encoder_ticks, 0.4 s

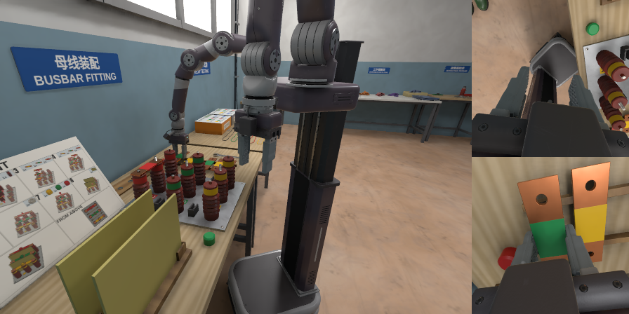R joints 27 81 20 64 1 14 93, 428 -376 892, 1 0 -100, -85 52 -1, 40. L joints 33 16 37 122 -3 3 4, 271 325 1137, 1 1 -100, 56 -83 0, 56. Torso joints 986. Base. Camera 450 766 1351, -26 -88 -39, -96 28 1
2357,2971,2274,2780,2065,2208,3103,40,2424,2231,2473,3440,2015,2087,2089,56,986,0,0,2048

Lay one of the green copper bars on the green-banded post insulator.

2295,2708,2328,3000,2063,2200,3167,34,2425,2232,2473,3440,2014,2086,2088,56,986,0,0,2048
